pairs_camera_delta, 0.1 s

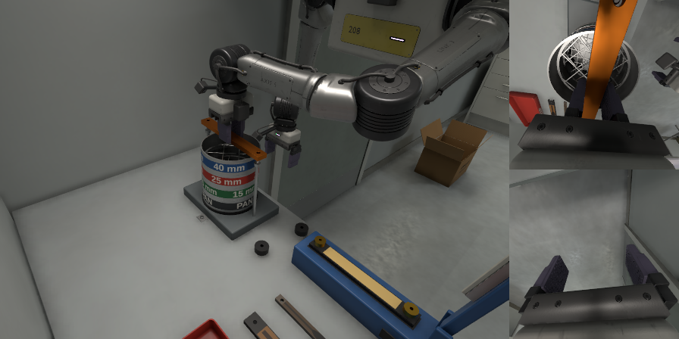R 87 -45 1007, -6 82 56, -66 -45 60, 94. L -58 -88 768, -5 82 57, 76 -34 56, 28. Base. Camera 593, 6 -82 -56

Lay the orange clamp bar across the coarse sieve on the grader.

R: position x=+0 y=+0 z=+0 | L: position x=+0 y=+5 z=+3 rotation rx=+0.0 ry=+0.0 rz=+0.0 grip=-28 | base forward=+0 left=+0 turn_left=+0.0
